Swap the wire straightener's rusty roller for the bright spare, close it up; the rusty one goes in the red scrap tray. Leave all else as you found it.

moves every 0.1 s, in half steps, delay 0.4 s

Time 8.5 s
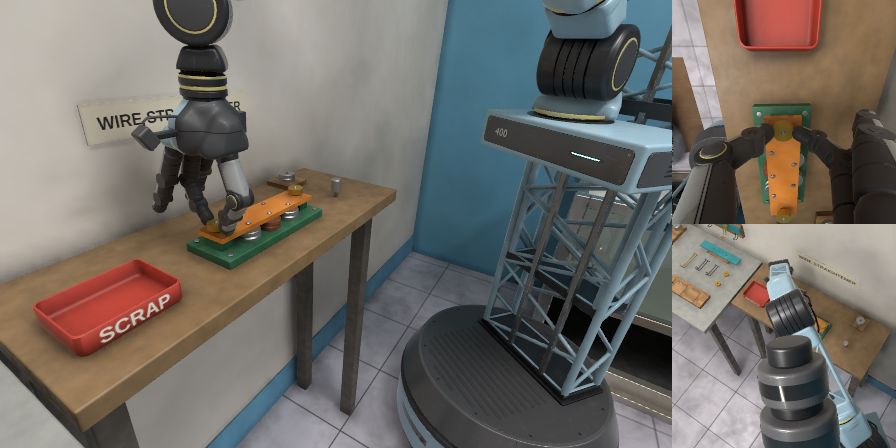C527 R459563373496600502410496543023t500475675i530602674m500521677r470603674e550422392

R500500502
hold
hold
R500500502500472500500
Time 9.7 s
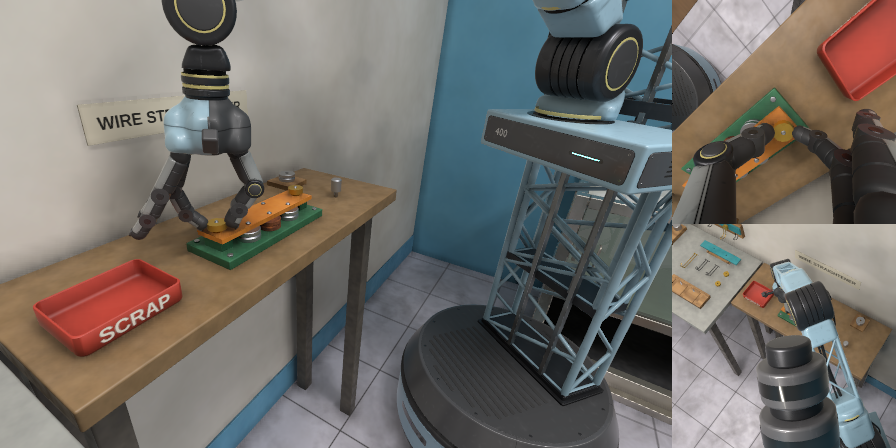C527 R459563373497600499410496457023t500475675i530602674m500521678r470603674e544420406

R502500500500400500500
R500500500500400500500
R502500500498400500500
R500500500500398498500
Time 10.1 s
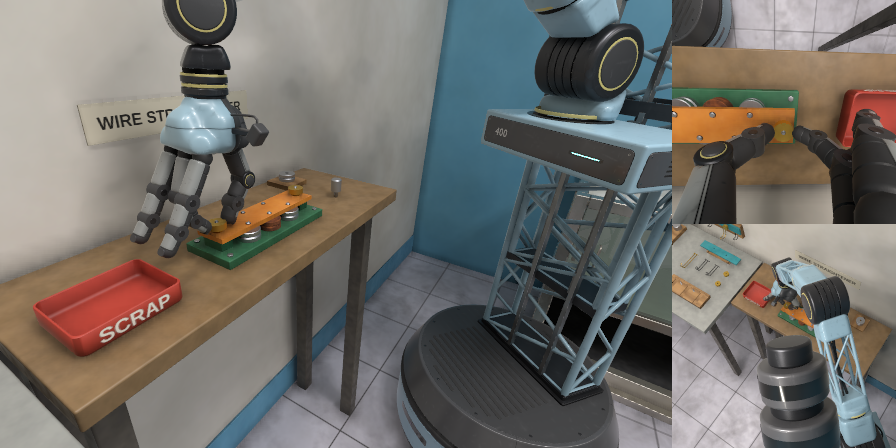C527 R459563373498600496461496408023t500475675i530602674m500521678r470603674e540421416

R500500500500396500500
R502500500500396500500
R502500500498396500500
R500500500498396498500
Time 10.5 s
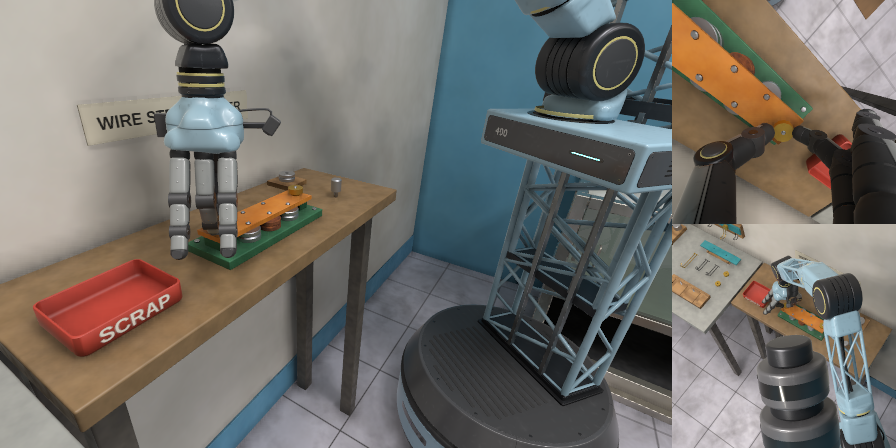C527 R459563373501600496532496405023t500475675i530602674m500522678r470603674e535424425

R502500500500398500500
R502500500500398500500
R502500500500398500500
R502500500498400500500i500506497
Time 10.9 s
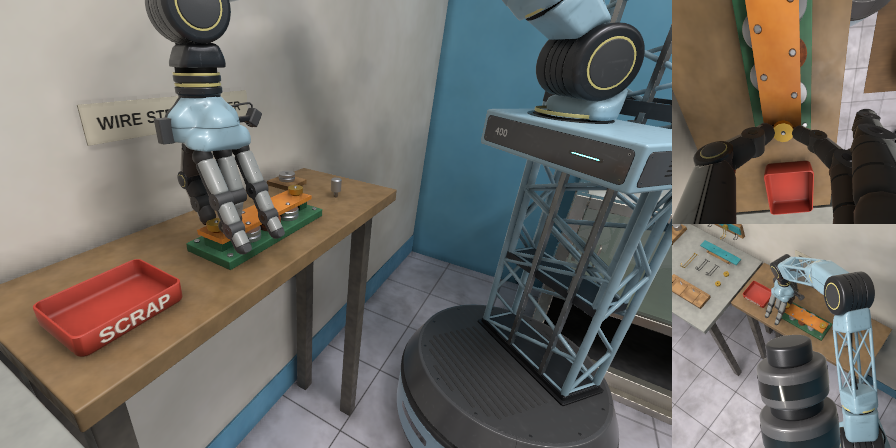C527 R459563374503600498588497453023t500475675i530602674m500521678r470603674e530428434

R502500500498408500500t500504499i500503498m500494498r500503499
R502500500500418500500t500500499i500499500m500501500r500501500
R502500500500442500500t500499500i500496502e486520526
R502500500500474500500i500495503m500501500r500499501
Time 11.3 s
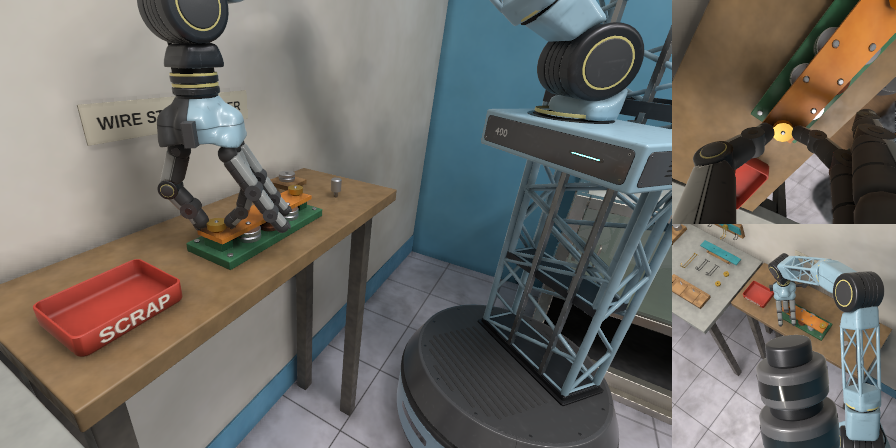C527 R459563374503600501597497524023t500475675i530602674m500521678r470603674e527432440

Rt500499500i500497502m500501500
Rt500499500i500500501m500503500r500503498
Rt500496500i500503498m500505500r500504497
Ri500505497
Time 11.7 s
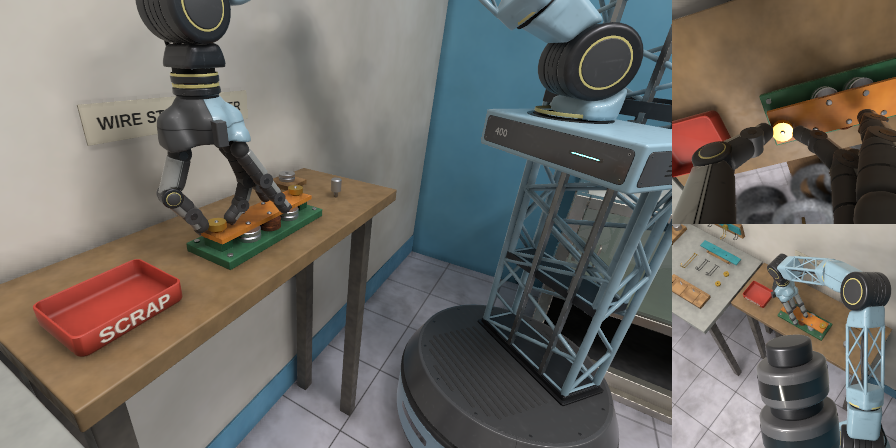C527 R459563374502600502573497568026t500473676i530602674m500522678r470603673e524435446

R500500500t500497500i500505497r500502499
Rt500499500i500508495r500507496
Rt500501500i500513492m500501500r500512491
R500500500500508500500t500501500i500516488r500509494
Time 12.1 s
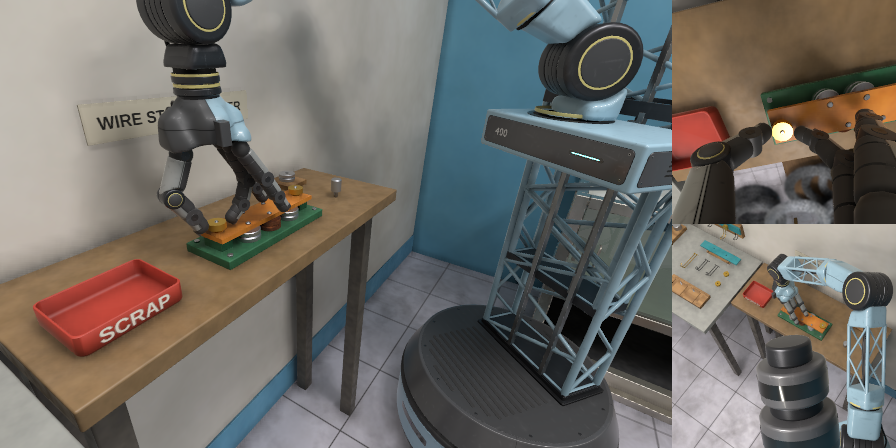C527 R460563374502600502573497568032t500470676i530601675m500526678r470605672e524435445

R500498500500520500500i500512491
R500498500500546500500i500510492r500511491
R500496500500574500500i500508493
R500498498500592500500r500507494
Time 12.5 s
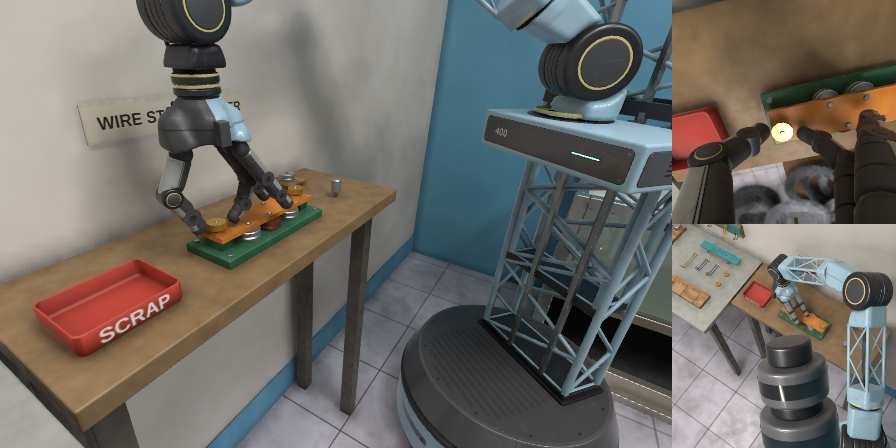C527 R460563374502600502573497568036t500469676i530609670m500528678r470612668e524435445

R500498500500600500500r500503497
R498498500500602500500
R500496500500602498500r500502498
R500496500500602498500r500504496
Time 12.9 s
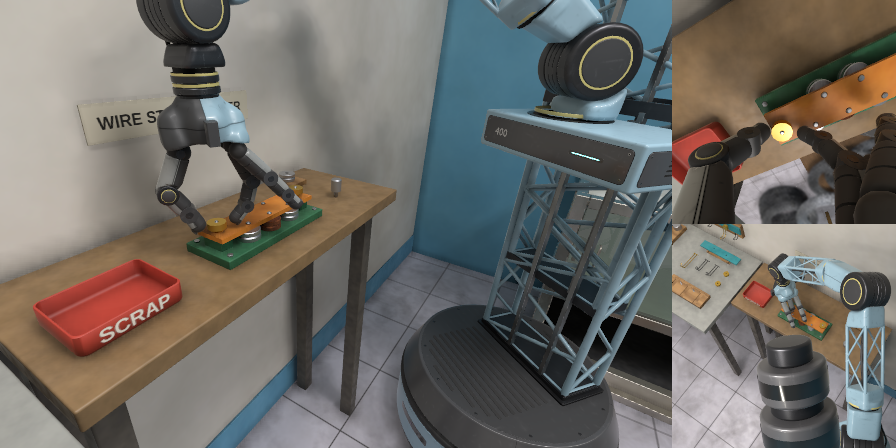C527 R460563374503600501594497534035t500469676i530622659m500528678r470623659e527432441

R500496500502602500500
R500498500502602500500
R500500498500602500500
R500500500500602500500
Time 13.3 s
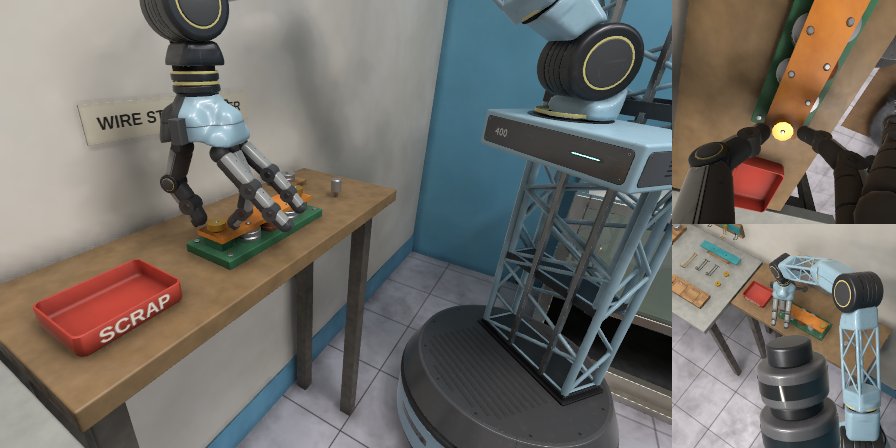C527 R459562373504600498593496462035t500469676i530624657m500528678r470622660e530427434

R500500502502600500500
R500498500502600500500
R500500500500602500500
R500500500500602500500
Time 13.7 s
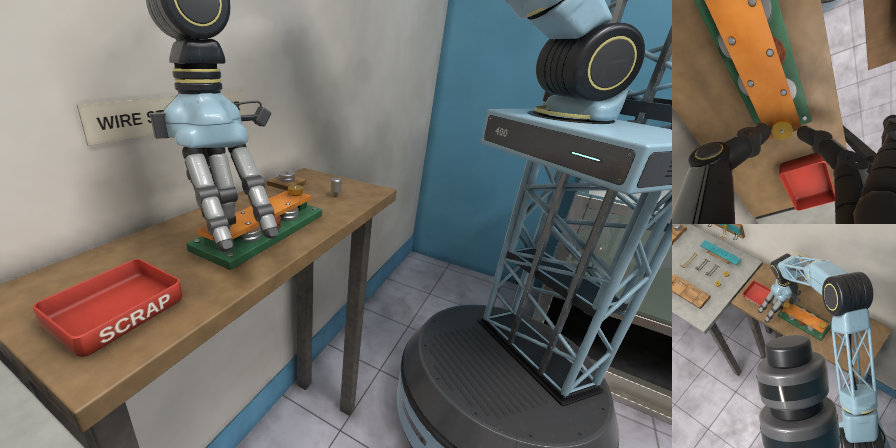C527 R459562373502600496543496410035t500469676i530624657m500528678r470622660e535423426

R500498500502602500500
R500500500502600500500
R500500500502598500500
R502500502500596500500
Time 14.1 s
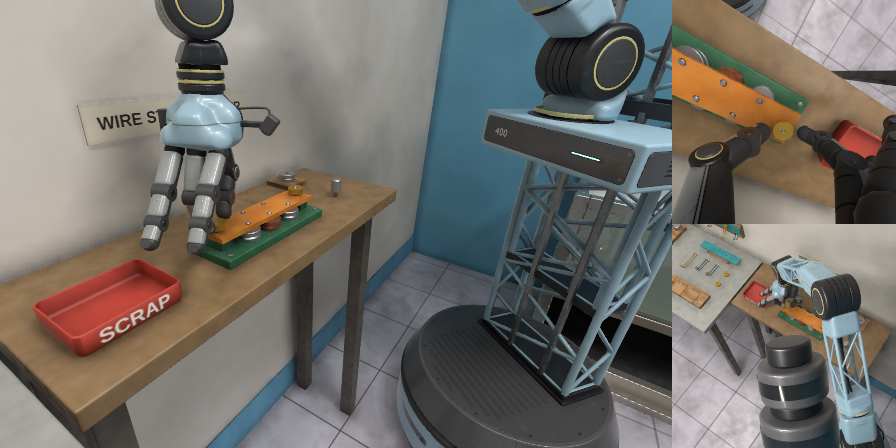C527 R459562373499600496471496404035t500469676i530624657m500528678r470622660e540421417

R500500500500596502500
R500500500502598502500
R500500498502598500500
R500500498502596500500
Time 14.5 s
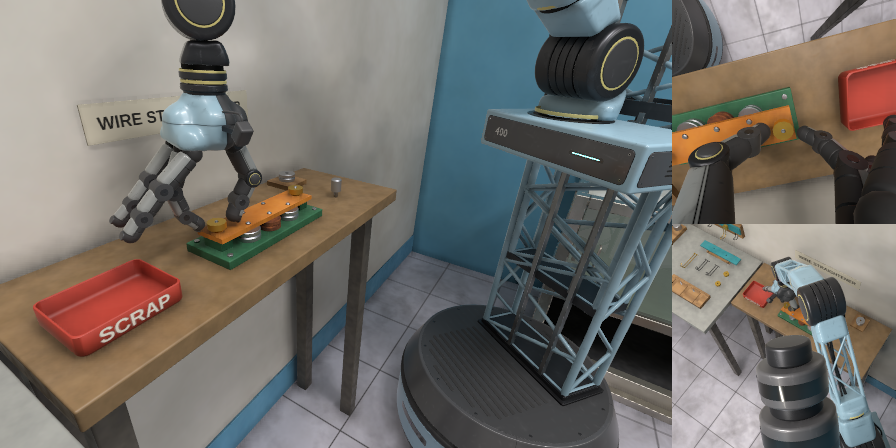C527 R459562373497600498415497448035t500469676i530624657m500528678r470622660e544420407

R500500502500596500500
R500500500500598500500
R500500500500600500500
R500500500502600500500
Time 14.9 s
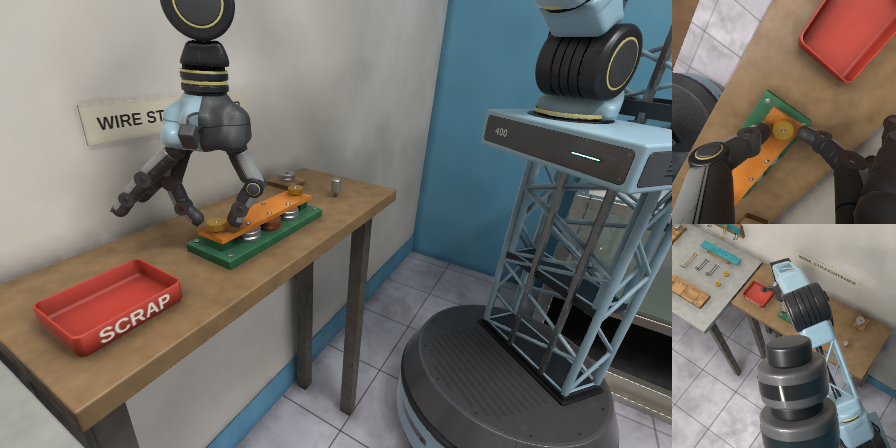C527 R459562373496600500401496515035t500469676i530624657m500528678r470622660e548421396

R502500500502600500500
R500500500502602500500
R500500500502602500500
R500502500502602500500
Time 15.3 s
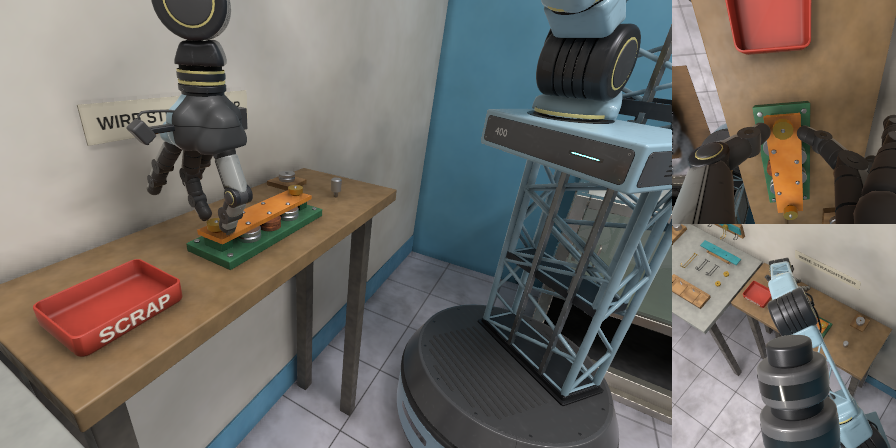C527 R459562373498600502436497576035t500469676i530624657m500528678r470622660e552424387

R502502500500602500500
R502504500500602500500
R500502500502600500500
R500504500502598500500
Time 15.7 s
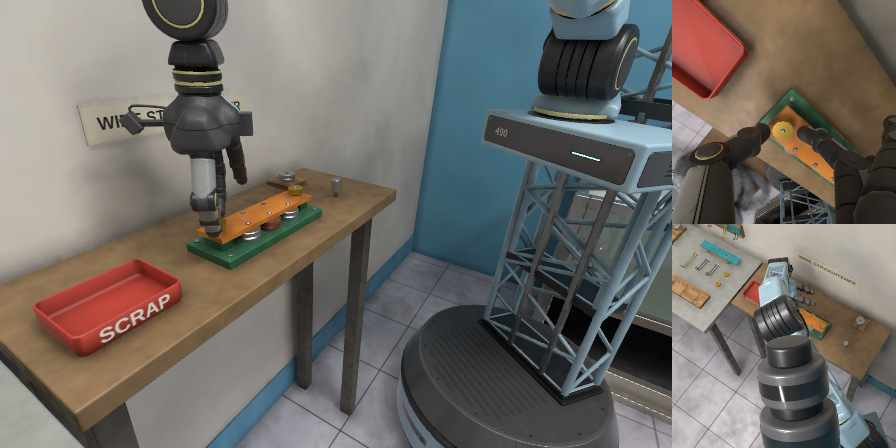C527 R459562373500600504504496600035t500469676i530624657m500528678r470622660e555428377

R498502500500598502500t500501500m500499500r500503497
R500504502500598502500t500504500m500496500
R500502500500598500500t500505500m500495500
R502502498500572498500t500505500m500495500
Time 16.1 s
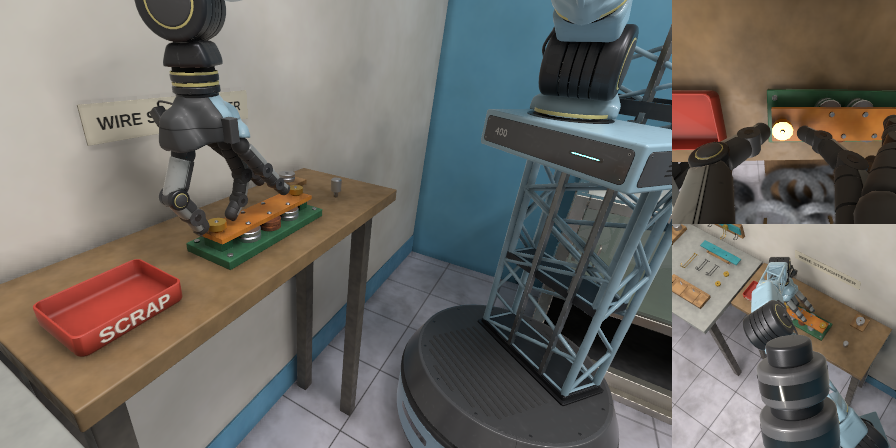C527 R460563373503600503570496572035t500469676i530624657m500528678r470622660e556434370

R500502500500534500500t500499500m500495500
R500500502500508500500t500501500m500499500
Rt500505499i500498502m500494498r500502498
Rt500509497i500493506m500489496r500498501
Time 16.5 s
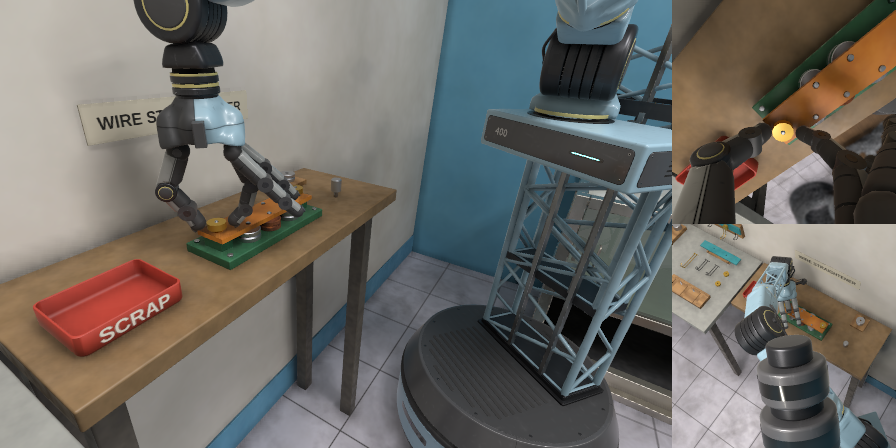C527 R459563373504600500599496510029t500472676i530624657m500525678r470621660e558438364

R500500500500480500500t500510497m500486495r500494505e502500500
R500500500500452500500i500492506r500493505
R500500500500426500500t500510497i500492506m500486495r500494504
R500498502500410500500i500492506r500496503
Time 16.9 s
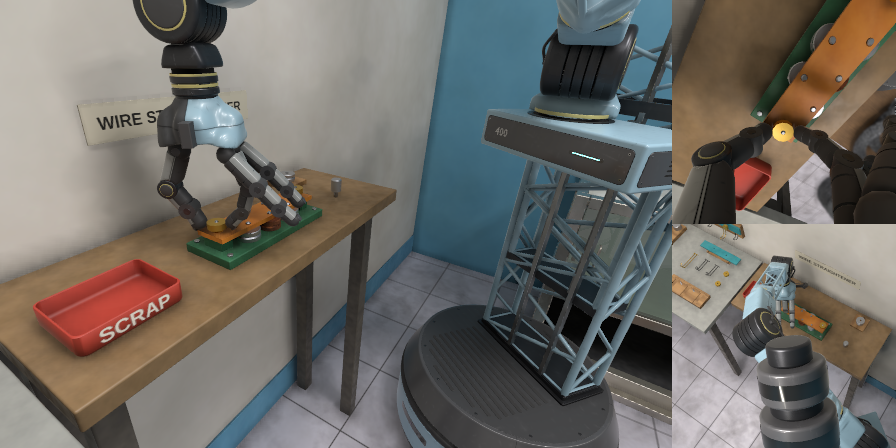C527 R459563373504600500600496502026t500473676i530624658m500523678r470620661e558439364

R500498502500404500500i500492505r500499500
R500498500500400500500i500492505r500502499
R500498502500398500500i500492505
R500500500500398500500i500492505r500496502
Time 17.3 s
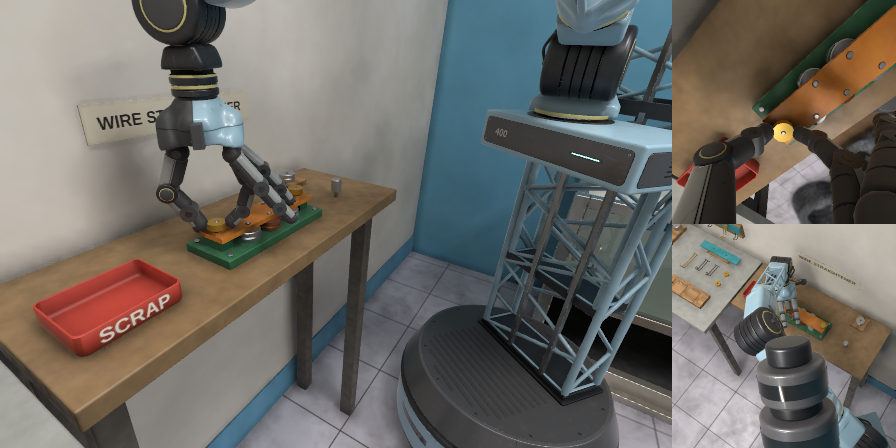C527 R459563373503600501592496539024t500474676i530614665m500522677r470608670e557436367

R500498502498400500500i500492505r500498501
R500498502498400498500
R500498500500398498500r500496502
R500500500500398500500
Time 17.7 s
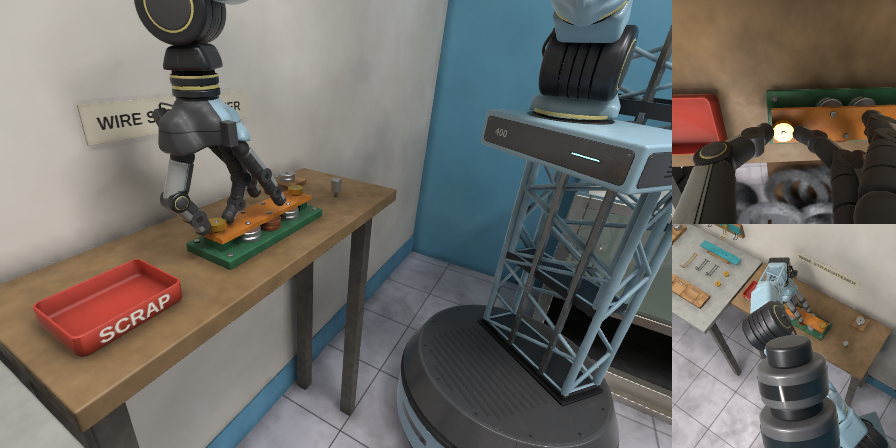C527 R459563373501600504543496590024t500475676i530605671m500522677r470609670e555431375

R500498502498398500500
R500498502498398500500i500501499r500496502
R500500500500398500500
R500498500500400500500
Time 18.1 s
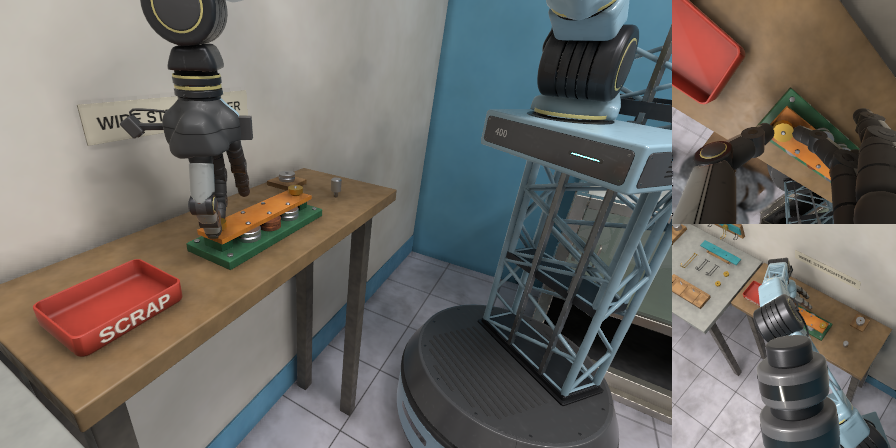C527 R459563373499600504471496596024t500475676i530598676m500522677r470604672e552426384

R500500500498400500500i500498501r500497501
R500500500498398500500e481490547
R500498500498398500500
R500500500500398498500r500497501
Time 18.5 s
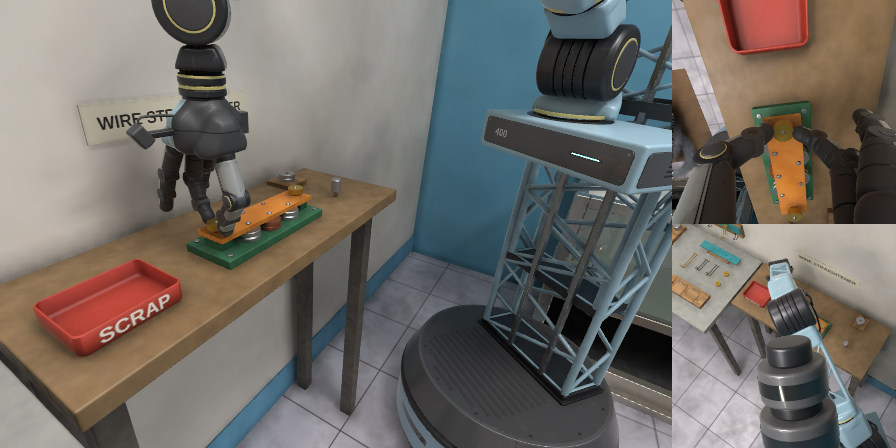C527 R459563373497600503414496552024t500475676i530598675m500522677r470600674e549422393

R500500500500398498500
R500500500498398500500
R500498500498400500500
R500500500498400500500
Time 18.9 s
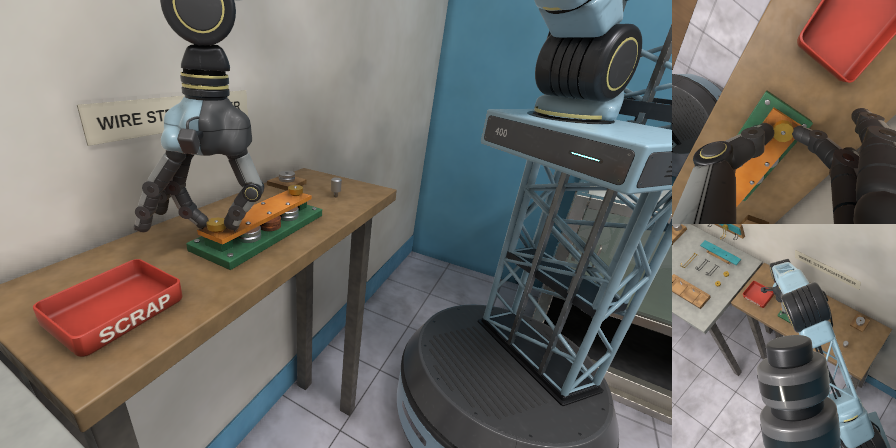C527 R459563373496600499402496481024t500475676i530597676m500522677r470597675e545420404

R500500500500398500500
R502500500500398500500
R502500500500398498500
R500500500498398498500
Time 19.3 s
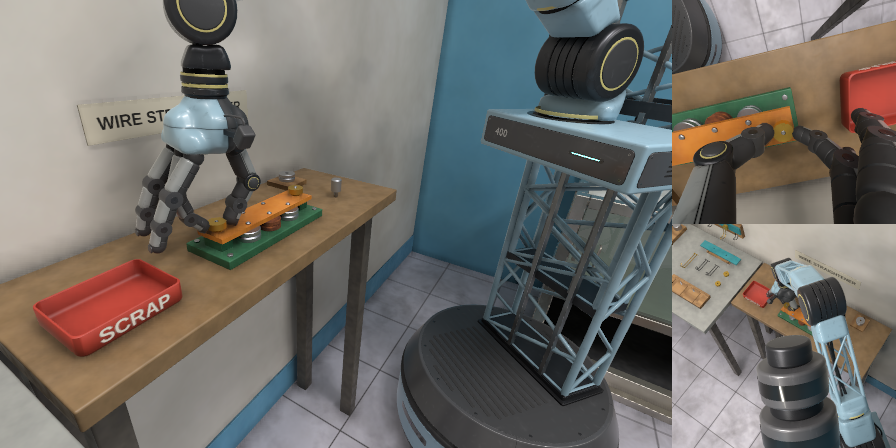C527 R459563373497600497440496420024t500475676i530596676m500521677r470595676e540421414

R500500500498398500500
R502498500498398500500
R502500500500398500500
R500500500500400500500
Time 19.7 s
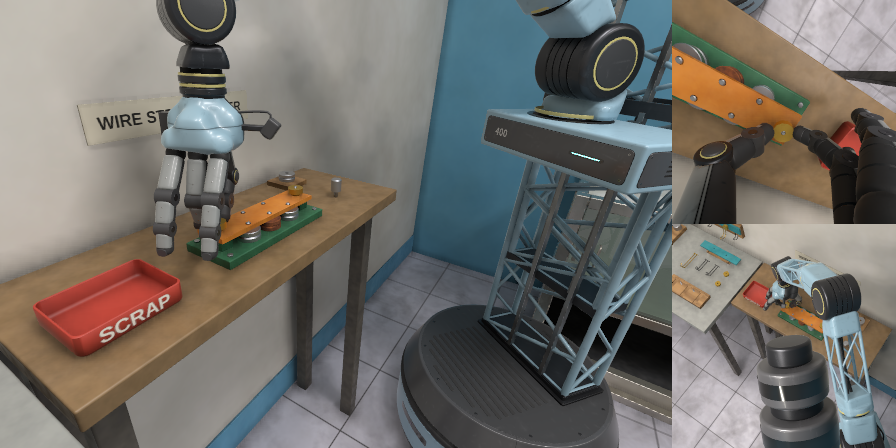C527 R459563373500600497509497400024t500475676i530596676m500521677r470595676e535423424

R502500500498400500500
R502500500498398500500
R502500500500398500500
R502500500500398500500
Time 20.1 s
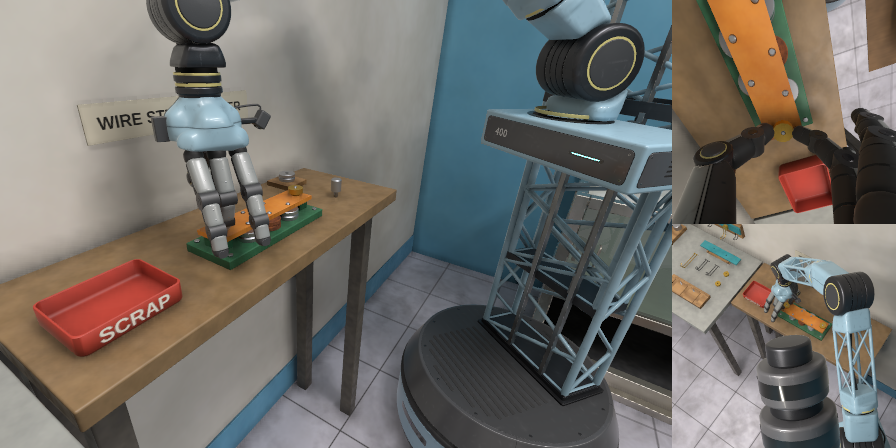C527 R459563373503600498574497433024t500475676i530596676m500521677r470595676e531427433

R500500500500398500500
R502500500500402500500t500506498m500492497
R502500500500412500500t500501500m500499500
R502500500500438498500t500499500m500501500e485524531
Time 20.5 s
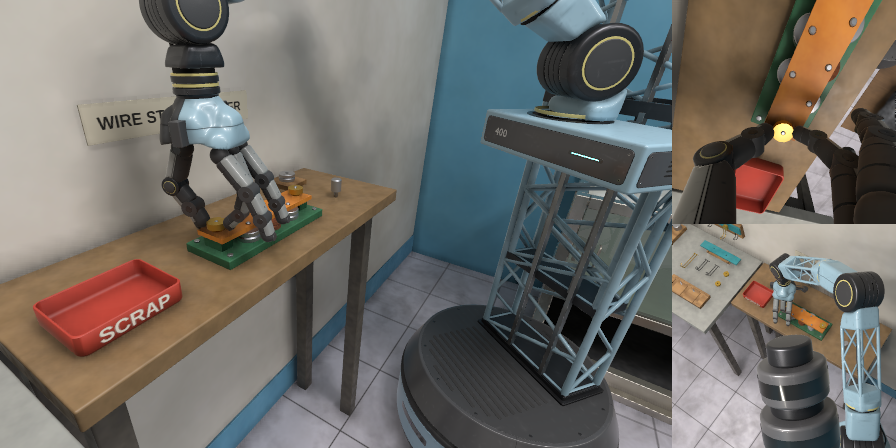C527 R459563373503600500600497499023t500474676i530596676m500521677r470595676e527432440

R500498500500482500500e488520528
R500498500500526500500t500499500m500501500
R502496500500566500500m500501500
R500496498500590500500t500496500m500504500
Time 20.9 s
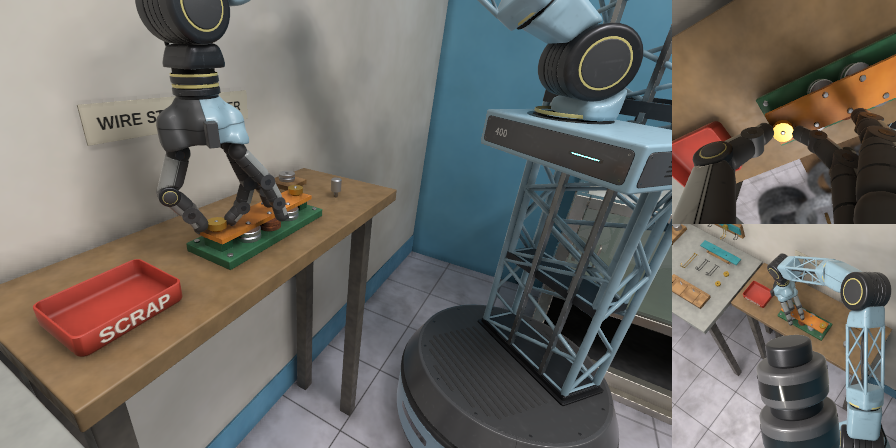C527 R459563374503600502579496561025t500473676i530596676m500522678r470595676e524436446

R500498500500596500500e521470462
R500496500500594500500
R500496500500596500500t500499500i500513493m500502500r500514493
R500496500500600500500i500520488m500502500r500517491
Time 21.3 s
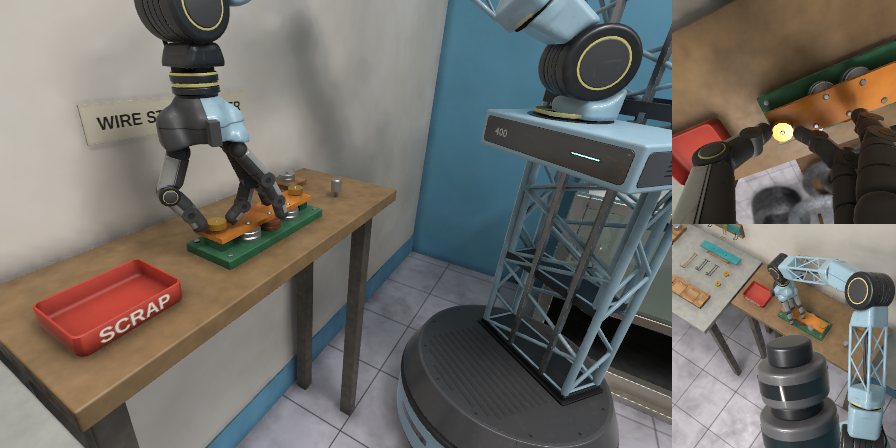C527 R460562373503600502592496539028t500472676i530596676m500523678r470595676e525435445

R500498502500602500500i500520487r500517490
R500496500502602500500i500516488r500516489
R500498500502602500500i500510492r500514490
R500500500500602500500i500507494r500510492
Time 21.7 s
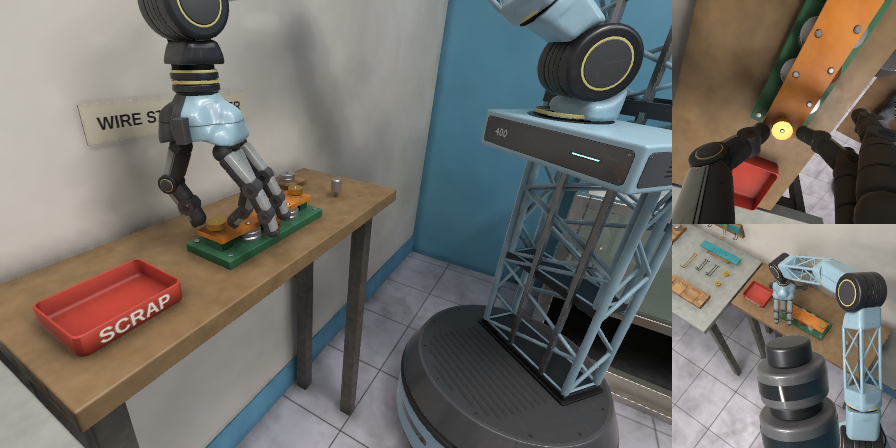C527 R459562373503600499596496471035t500469676i530603673m500527678r470601673e529429438

R500500500500602500500r500505496
R500498500500602500500r500503497
R500498498500600500500i500501499
R502500500502600500500r500502498
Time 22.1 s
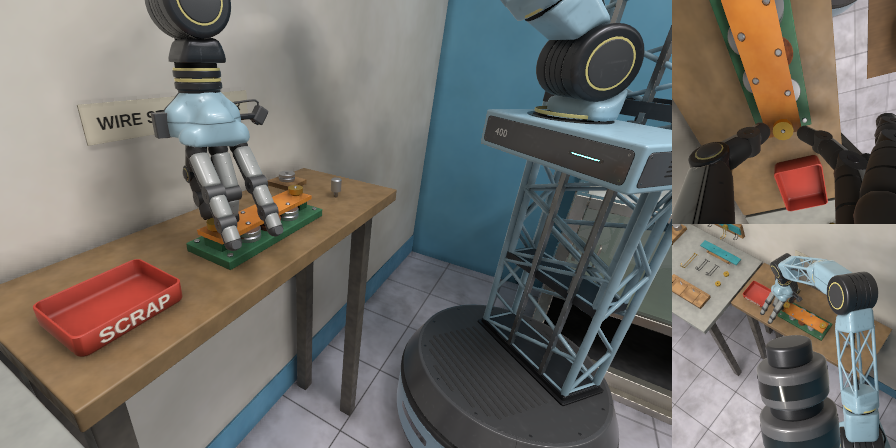C527 R459562373502600497551497414036t500469676i530622660m500528678r470622660e534424430

R500500502502598500500
R500500500500598500500
R500500500500596500500
R500500500502596500500
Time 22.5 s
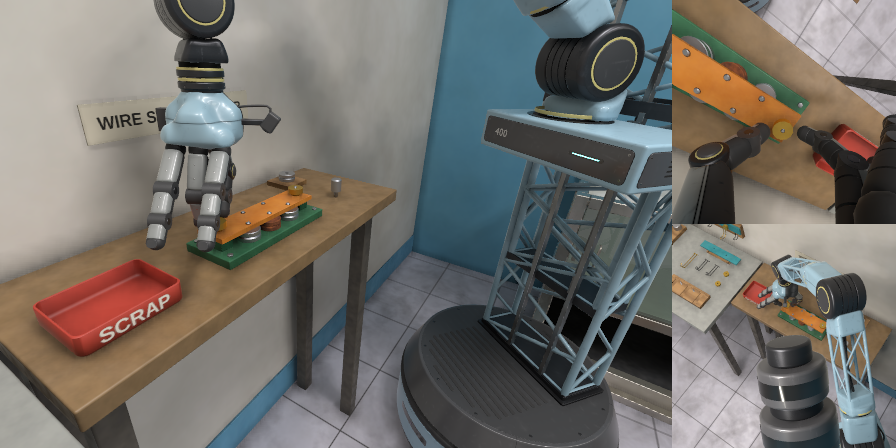C527 R459562373499600496480496402036t500469676i530624657m500528678r470625657e538421420

R500500500502598500500
R500500500502598500500
R500500500500596500500
R500500500500596500500
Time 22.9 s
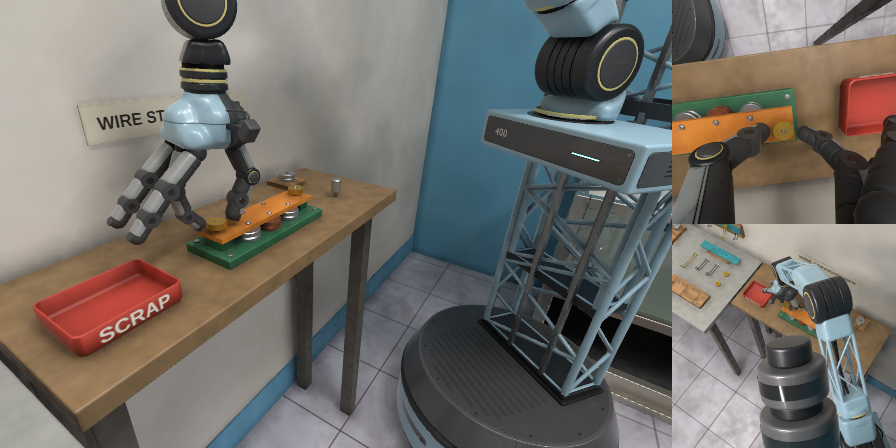C527 R459562373497600497421496439036t500469676i530624657m500528678r470625656e543420411

R500500500502598500500
R500500500502600500500
R502500498502602500500
R500498500502602502500
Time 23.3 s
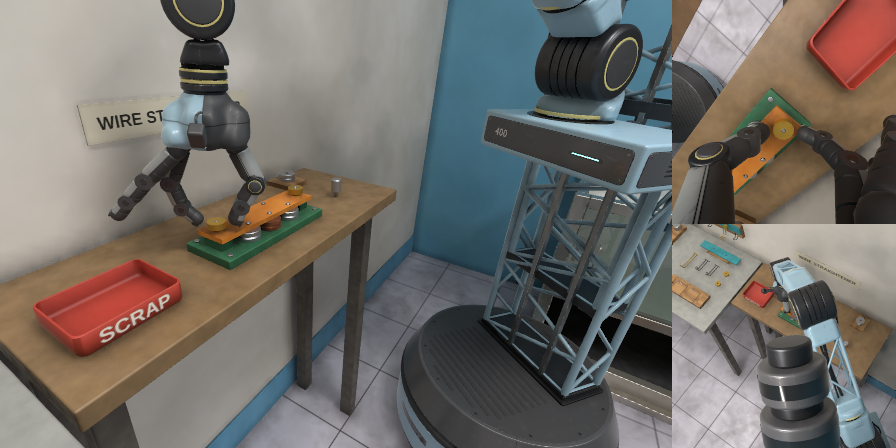C527 R459562373497600500400497505036t500469676i530624657m500528678r470625656e547420401

R500500500502602502500
R500500500502602500500
R500500502500602500500
R500500500500600500500
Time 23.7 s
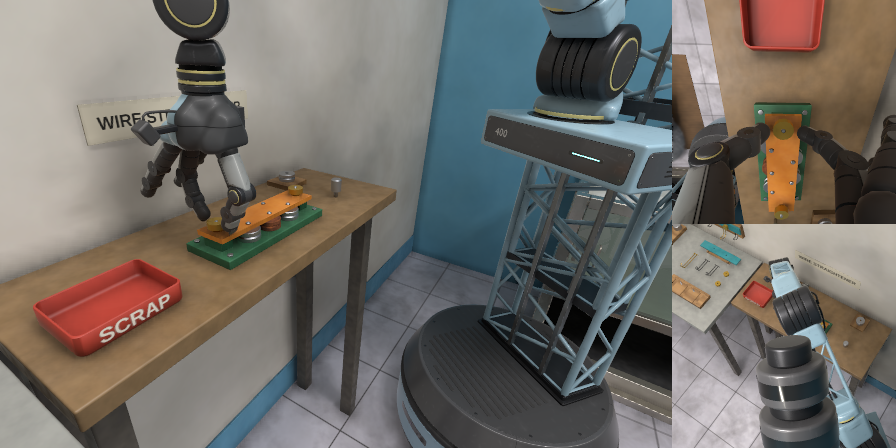C527 R459562373498600502429497570036t500469676i530624657m500528678r470625656e551423390

R502504500502600500500
R500504500502602500500
R500504500500602500500
R500502502500600500500
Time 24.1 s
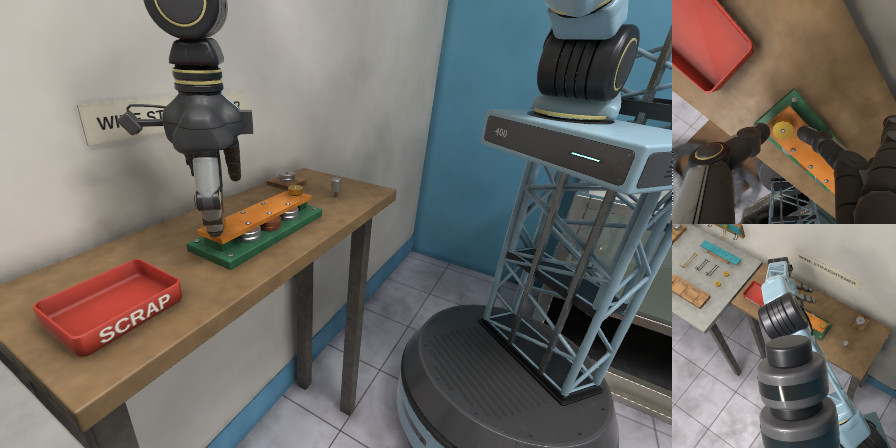C527 R459561374500600503495497600036t500469676i530624657m500528678r470625656e554427381

R500502500500598500500
R500502498502598500500t500503500m500498501
R500502500502598500500t500506500m500496501
R500504500500588500500m500495500
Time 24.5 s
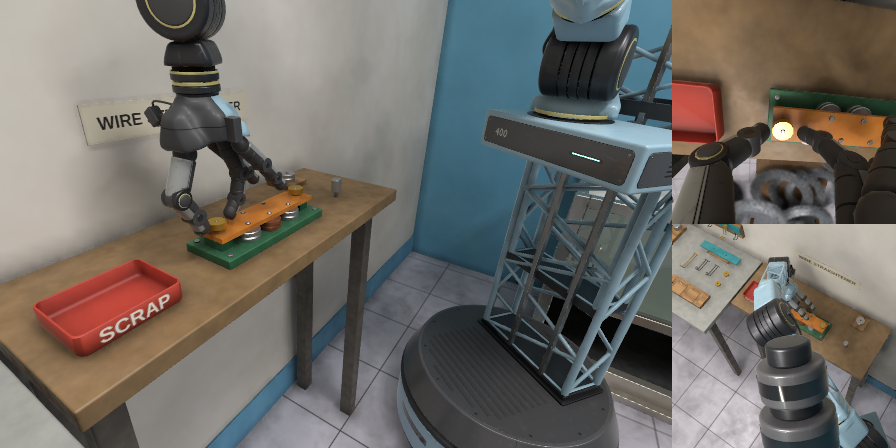C527 R459562373503600502563497578036t500469676i530624657m500528678r470625656e555432373

R500502502500554500500t500506500m500494500
R500500502500520500500t500501499m500498499
Rt500504498i500498502m500494498r500497502
R502500500t500508497i500493506m500489496r500493506
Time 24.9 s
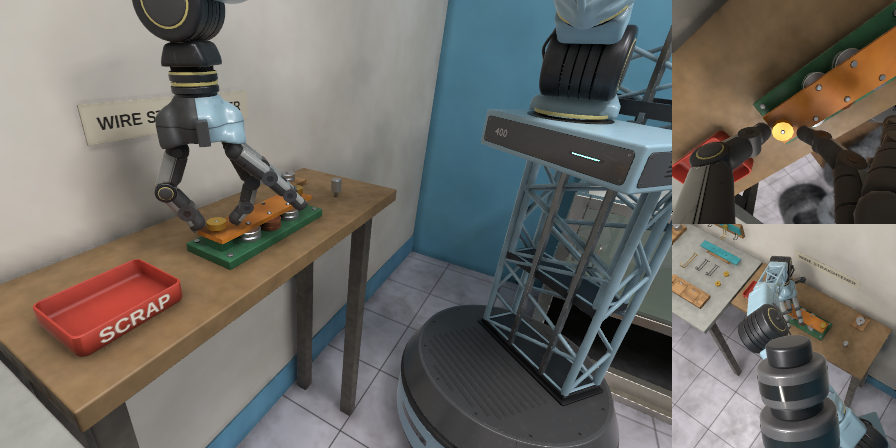C527 R459563373504600501598496518031t500472676i530624657m500526679r470625656e557437366

R502500502500492500500t500510497m500486495r500493506
R500500502500466500500i500492506r500492506
R500500502500438500500t500511497i500492506r500492506
R500498502500418500500i500492506m500487496r500492506
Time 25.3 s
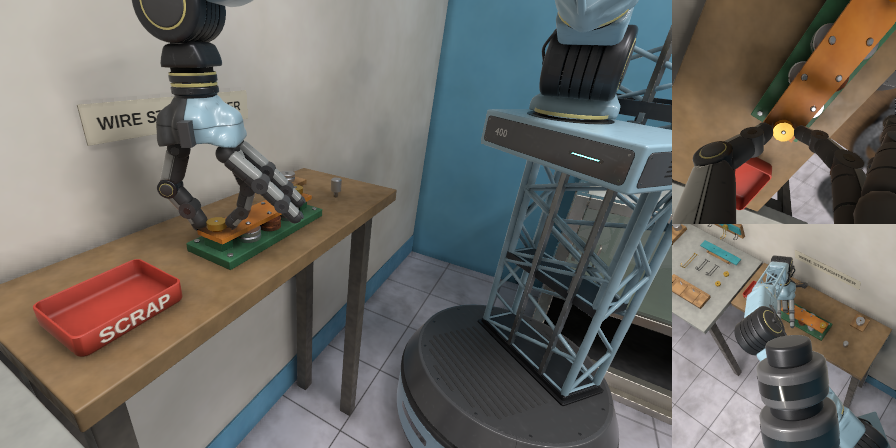C527 R459563373504600500600496502026t500473676i530624658m500523678r470623658e557437366

R502498500500406500500t500510497i500492505r500492505
R500500500500402500500i500492505r500492505
R500500500500400500500i500492505r500492505
R500498502500398500500i500492505r500492505e491478531
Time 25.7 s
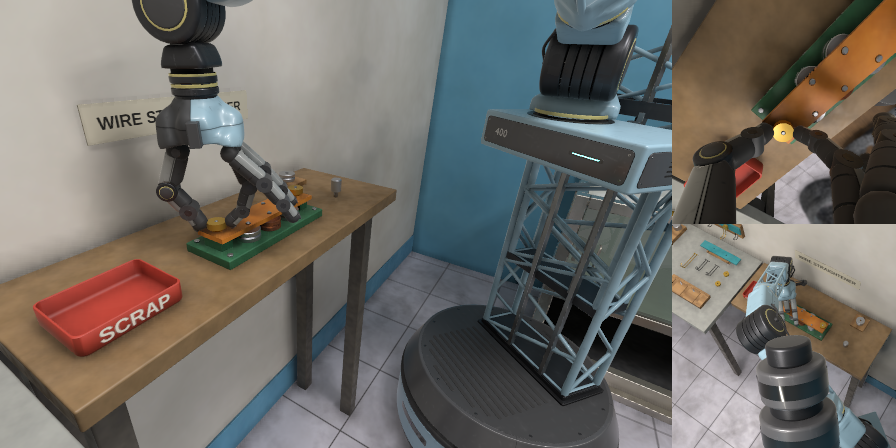C527 R459563373504600501595496531024t500474676i530614666m500522677r470614665e556435369

R500498502500398500500i500492504r500492505
R500500502500398500500
R500500502498398498500
R500500502498398498500i500496502
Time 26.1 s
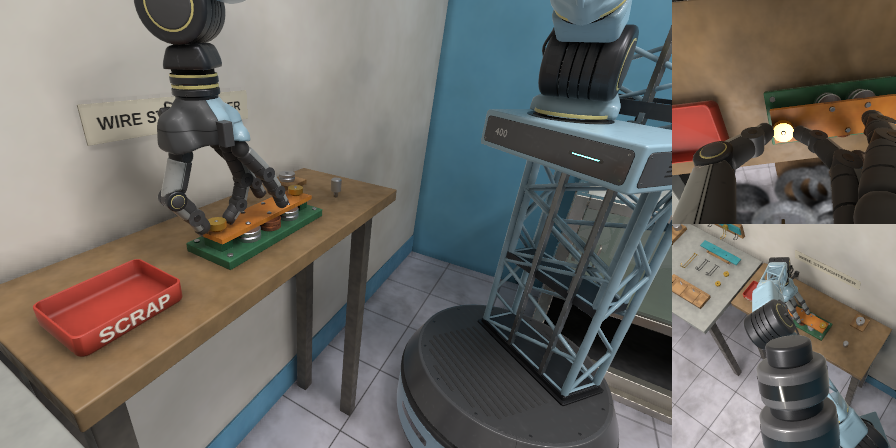C527 R459563373502600503551496586024t500474676i530605672m500522678r470605671e554430376

R500498500498400500500
R500498500500400500500
R500500500500398500500
R500500500498398500500
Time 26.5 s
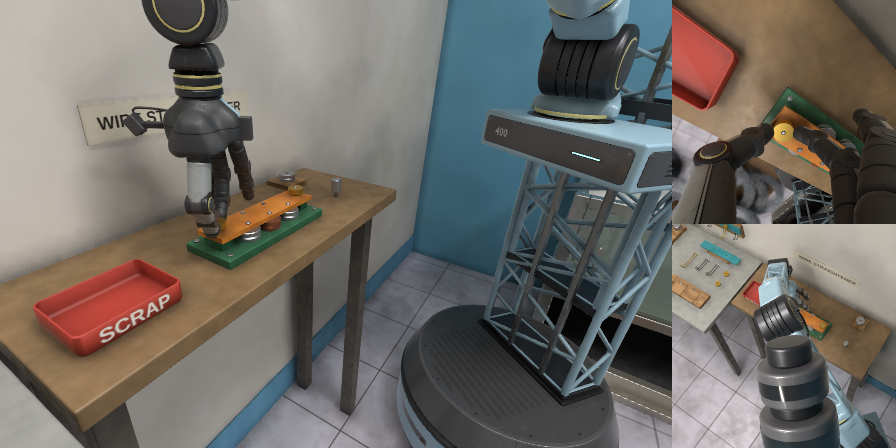C527 R459563373500600504480496598024t500474676i530598675m500522678r470598675e552425384

R500500502498398500500
R500500502498398500500
R500500500500398500500
R500500500500398498500
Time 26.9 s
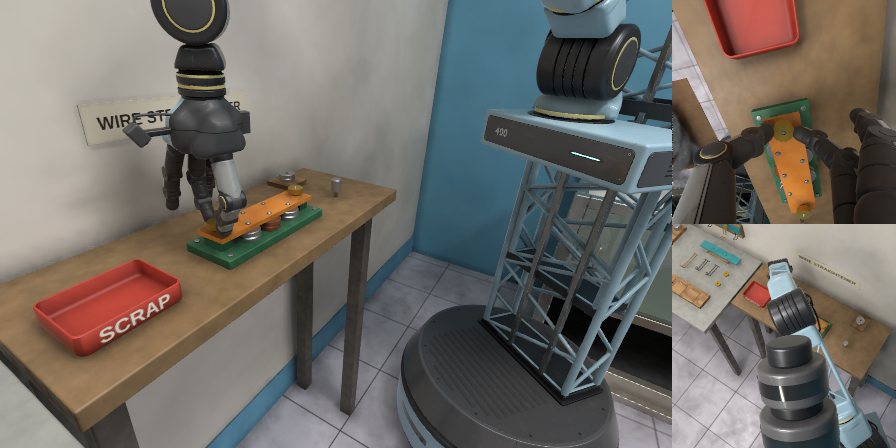C527 R459563373497600503420496559024t500474676i530595677m500522678r470598675e549422394

R500500500500398498500
R500500500498400498500
R500500500498400500500
R500500500498398500500
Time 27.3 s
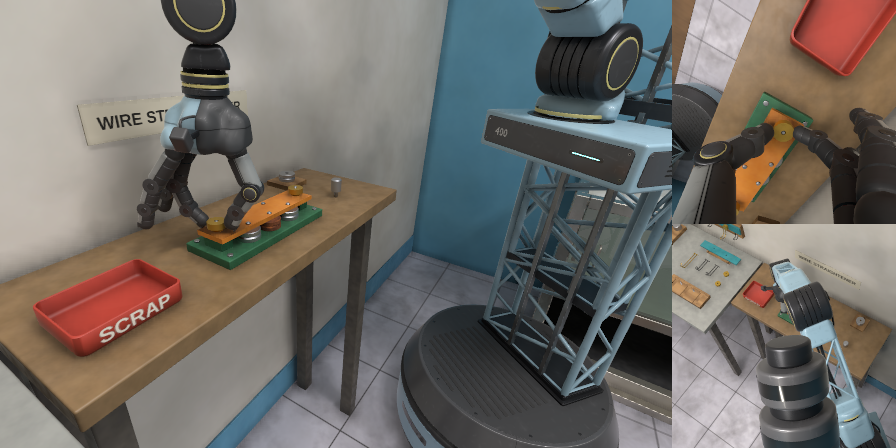C527 R459563373496600500401496490024t500474676i530594677m500522678r470598676e545420405

R500500500498398500500
R500500500500398498500
R502500500500398500500
R502500498498398500500
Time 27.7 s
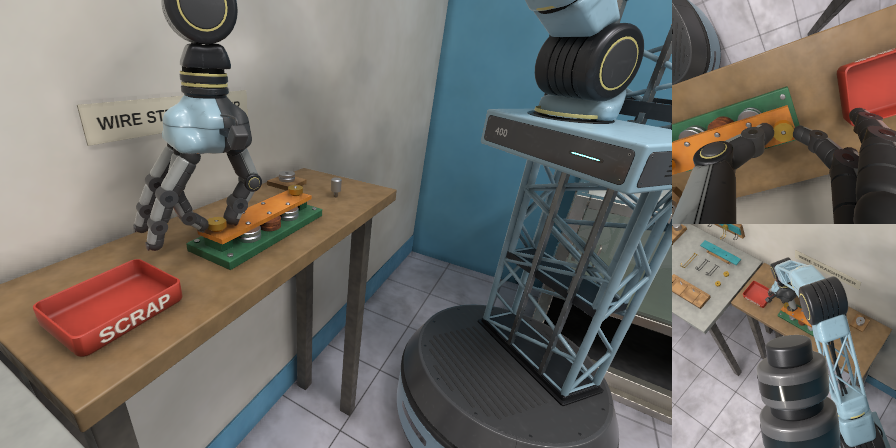C527 R459563373497600498433496426024t500474676i530594677m500522678r470598676e540420416

R502500500498398500500
R500500500500400498500
R502500500500400500500
R502500500500398500500
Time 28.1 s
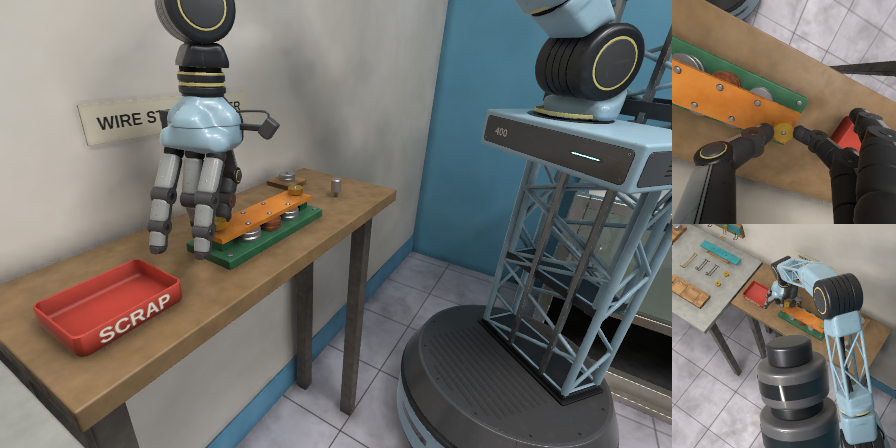C527 R459563373499600497500497400024t500474676i530594677m500522678r470598676e535423426

R502500500498398500500
R502500500500398500500
R502500500500398500500
R502500500500398500500
